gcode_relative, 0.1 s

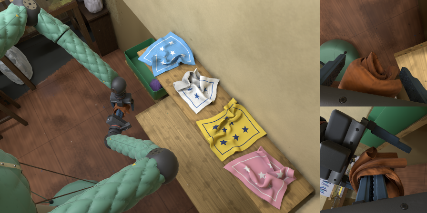R 629 241 892, 62 76 -20, 42 -53 -74, 3. L 649 254 860, -9 -11 -99, 78 -62 0, 100. Base. Camera 525 -362 2079, 23 37 -90, 83 -55 -2

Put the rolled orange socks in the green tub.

T1 G91 G1 X0.0 Y0.0 Z0.0 A0.0 B0.0 C0.0 S0.0
T2 G91 G1 X-0.3 Y0.7 Z-0.5 A-0.2 B0.1 C0.0 S94.6
